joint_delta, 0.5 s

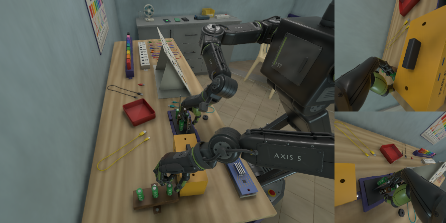R joints 91 -2 -102 81 65 -101 129, 493 34 75, -2 2 -100, 69 -72 -2, 27, tips 15 26 124, 24 67 125, 6 67 125, -10 40 66, -21 39 59. L joints 100 49 -116 86 71 -34 6, 624 288 83, 24 29 -93, -79 62 -1, 28, tips 11 -24 124, 23 -68 126, 6 -68 126, -10 -40 66, -21 -39 60. Torso joints 374. Base. Camera 671 503 566, -13 -73 -67, -98 18 0

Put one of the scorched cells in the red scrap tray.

R499502501501498501499501t500500500m500500500r500500500l500500499 L485496498497482511515498t507498501i500500500m500500500r500499500l500500499 T499 B500500500
